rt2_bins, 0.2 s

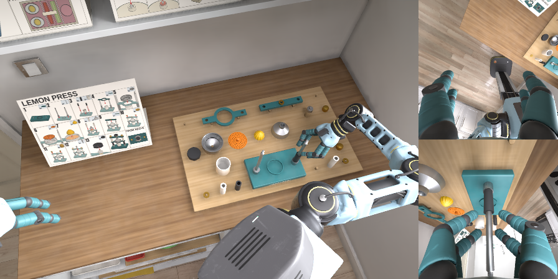R 217 -517 1008, 30 56 -77, -88 48 1, 33, tips 19 -24 131, 19 25 131, -19 20 130, -19 -20 130. L 412 260 1467, 0 0 -100, 0 -100 0, 112, tips 19 66 131, 19 -66 131, -19 -66 131, -19 66 131. Base. Camera 98 81 2047, 33 -32 -89, -69 -72 0

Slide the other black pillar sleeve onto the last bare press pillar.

0 120 114 161 125 130 128 179 128 128 128 128 127 128 128 129 128 128 127 128 128 128 128 128 128 128 0 128 128 128 128 128 128 128 128 128 128 128 128 128 128 128
